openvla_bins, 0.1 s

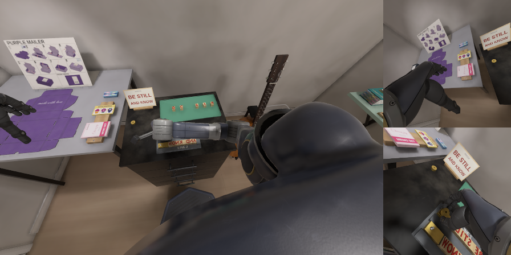R -163 39 661, -1 54 84, -44 -76 48, 20, tips 16 30 124, 24 65 125, 6 64 126, -10 43 56, -22 41 51. L -470 -11 365, 0 54 84, 51 72 -47, 96, tips 15 12 123, 21 -106 124, 4 -106 125, -13 -107 122, -28 -104 102. Base. Head -31 57. Camera 1443, 0 -54 -84

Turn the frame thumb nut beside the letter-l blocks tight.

128 128 128 128 106 93 68 128 127 128 128 129 128 128 129 128 128 128 128 128 128 128 128 128 128 128 128 128 255 128 128 128 128 128 128 128 128 128 128 128 128 128 128 128 128 128 128 128 128
